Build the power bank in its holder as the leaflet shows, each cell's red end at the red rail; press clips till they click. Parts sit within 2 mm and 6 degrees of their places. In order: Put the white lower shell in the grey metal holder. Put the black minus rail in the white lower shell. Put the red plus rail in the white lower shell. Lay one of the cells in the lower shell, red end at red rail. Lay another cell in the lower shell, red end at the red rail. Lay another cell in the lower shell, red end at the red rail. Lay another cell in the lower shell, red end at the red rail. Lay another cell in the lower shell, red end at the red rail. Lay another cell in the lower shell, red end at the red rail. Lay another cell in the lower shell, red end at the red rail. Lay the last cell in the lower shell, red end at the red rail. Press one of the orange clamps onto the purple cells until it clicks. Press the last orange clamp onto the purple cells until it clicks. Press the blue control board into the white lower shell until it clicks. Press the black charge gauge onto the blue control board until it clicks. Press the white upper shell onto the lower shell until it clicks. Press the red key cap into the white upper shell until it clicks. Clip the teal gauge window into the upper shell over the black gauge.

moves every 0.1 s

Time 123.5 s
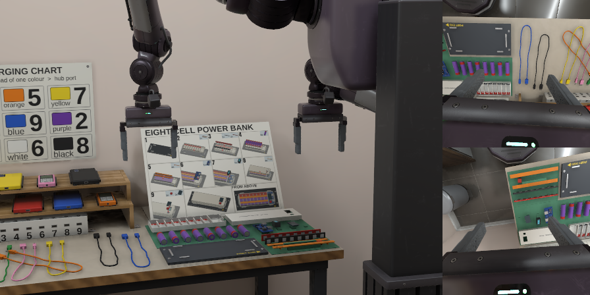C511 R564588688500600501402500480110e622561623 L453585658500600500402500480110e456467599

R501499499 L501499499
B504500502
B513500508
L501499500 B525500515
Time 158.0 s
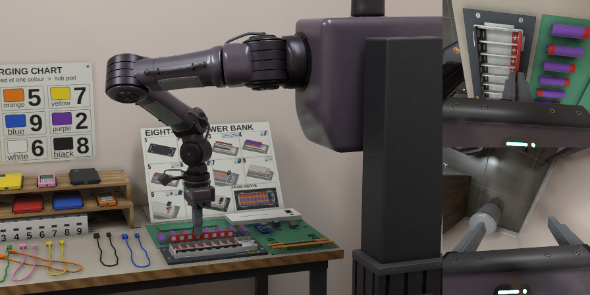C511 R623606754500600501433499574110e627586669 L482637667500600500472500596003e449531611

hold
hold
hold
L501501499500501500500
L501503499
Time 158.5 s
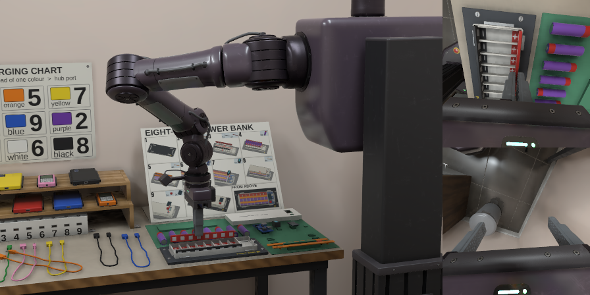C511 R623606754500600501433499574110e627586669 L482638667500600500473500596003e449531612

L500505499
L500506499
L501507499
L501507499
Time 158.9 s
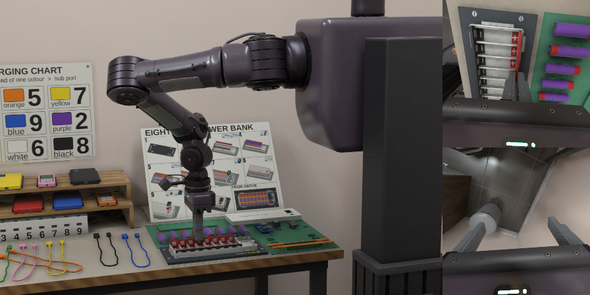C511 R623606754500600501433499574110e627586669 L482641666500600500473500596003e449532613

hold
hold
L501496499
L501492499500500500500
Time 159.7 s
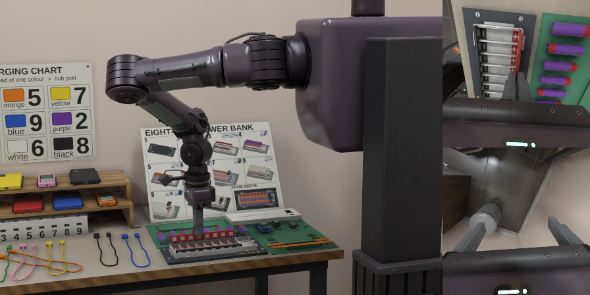C511 R623606754500600501433499574110e627586669 L482637666500600500473500596003e449531611

hold
hold
L501501500
L501503500
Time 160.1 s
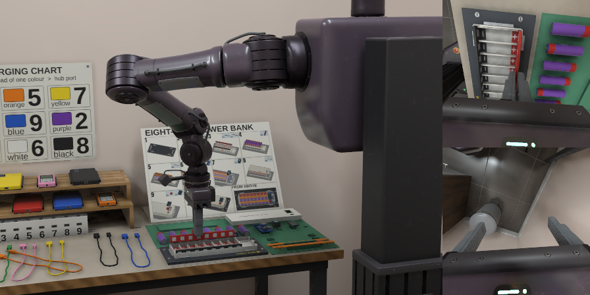C511 R623606754500600501433499574110e627586669 L482638667500600500473500596003e449531611

L501505499
L501507499
L501508499
L501507499
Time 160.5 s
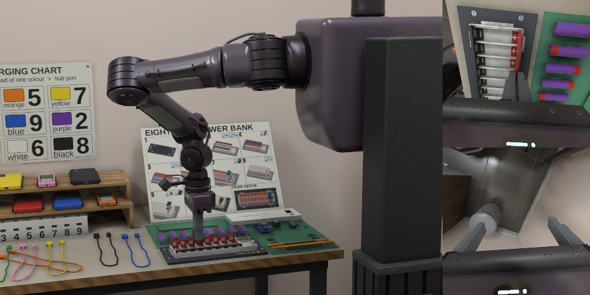C511 R623606754500600501433499574110e627586669 L482641667500600500473500596003e449532613

L501503499
hold
hold
L500501499500500500511
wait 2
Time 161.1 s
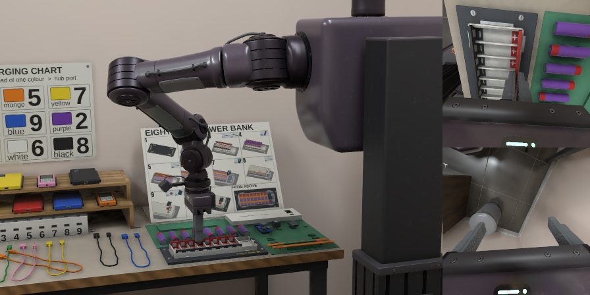C511 R623606754500600501433499574110e626586669 L482641667500600500473500596003e449532613

hold
hold
hold
hold
hold
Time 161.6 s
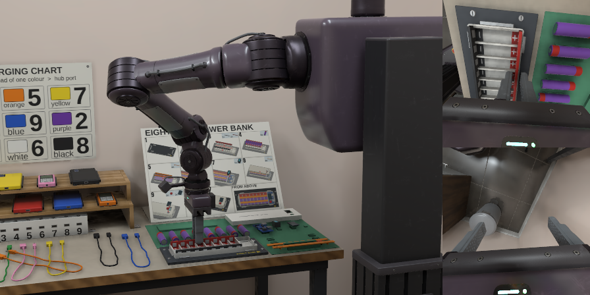C511 R623606754500600501433499574110e627586669 L482642667500600500473500596014e449533613

L500493500
L497488502500500500540
L486489509500500500540
L474492516500500500540e500494504
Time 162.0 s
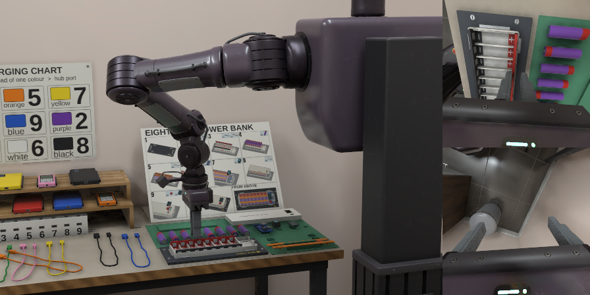C511 R623606754500600501433499574110e627586669 L479638668500600500473500596014e449531612

L465496521500500500540e502495510
L462499523500500500540
L465500522500500500540
L471500518500500501534
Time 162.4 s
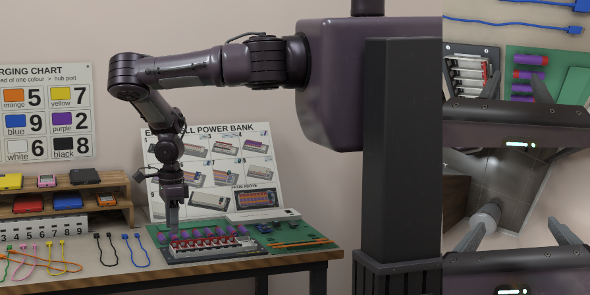C511 R623606754500600501433500574110e626586669 L463638678501600500473501596058e450530616

L481502511
L491504505
L497503501501500500500
hold
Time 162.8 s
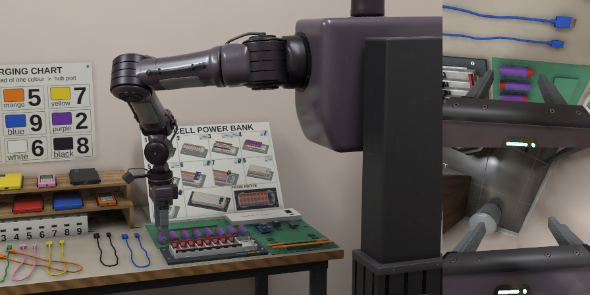C511 R623606754500600501433499574110e627586669 L457639681500600500473500596078e450531618

hold
L501499500
L501500500
L501503500
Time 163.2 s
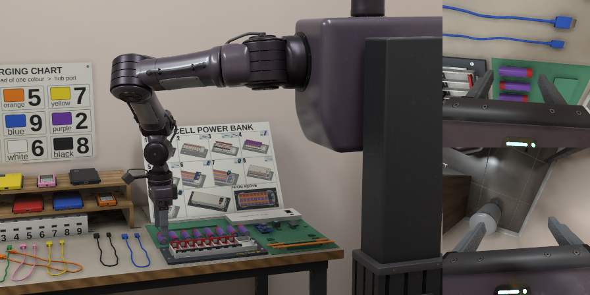C511 R623606754500600501433500574110e626586669 L457640681500600500473500596078e450531618

L501505499
L501506499
L501505499
L501503499
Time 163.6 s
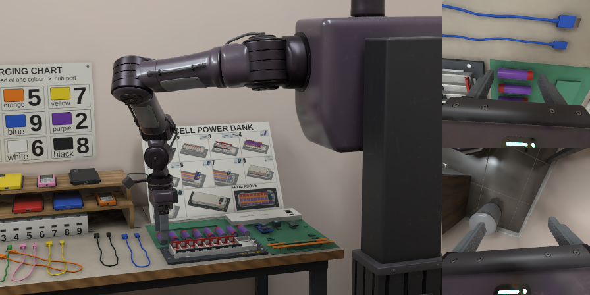C511 R623606754500600501433499574110e627586669 L457643681500600500473500596078e451532619

L501502499
hold
hold
L501499499500500500475
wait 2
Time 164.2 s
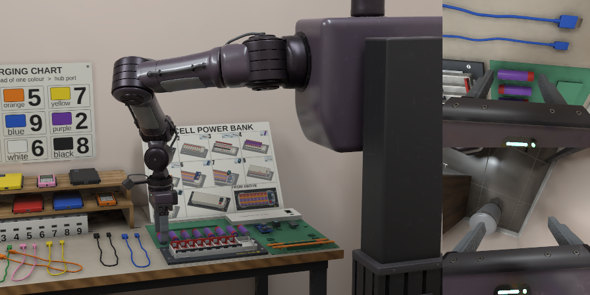C511 R623606754500600501433499574110e627586669 L457643681500600500473500596078e451532619

hold
hold
hold
hold
hold
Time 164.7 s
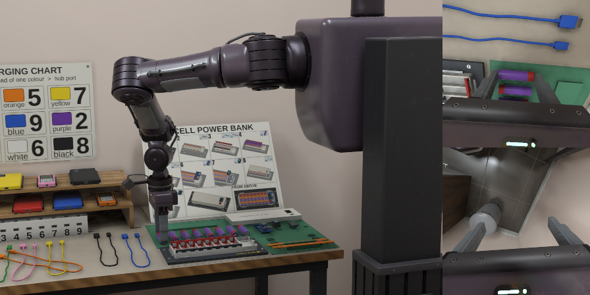C511 R623606754500600501433500574110e627586669 L457643681500600500473500596064e451532619

L501491499
L502483497
L506478486
L512478473
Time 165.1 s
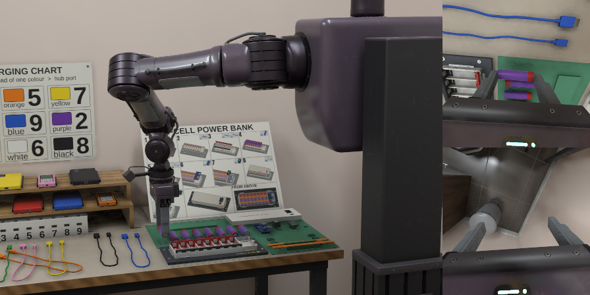C511 R623606754500600501433500574110e627586669 L458636677500600500473500596064e450530615

L516485462
L519493455
L519498456
L517501462
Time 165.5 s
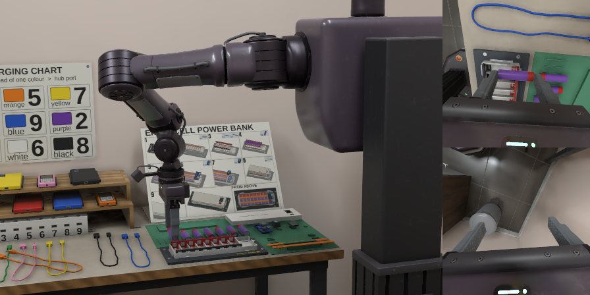C511 R623606753500600501433499574110e626586669 L467633659500600500473500596064e447528599

L512504474
L507506486
hold
L501500498
